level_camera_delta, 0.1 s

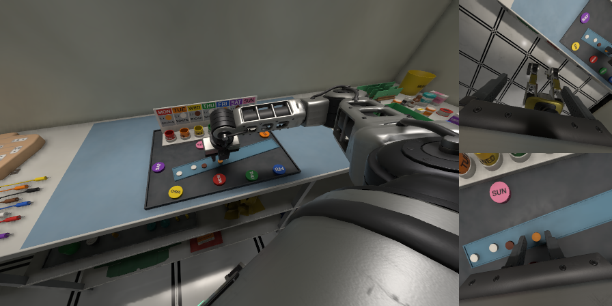R -35 419 387, -9 94 33, 96 0 26, 37. L -282 88 40, 0 100 0, 80 0 60, 110. Base. Head -37 46. Camera 461, 0 72 70, 100 0 0

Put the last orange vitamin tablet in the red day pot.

R500511501 B500500500 E500500
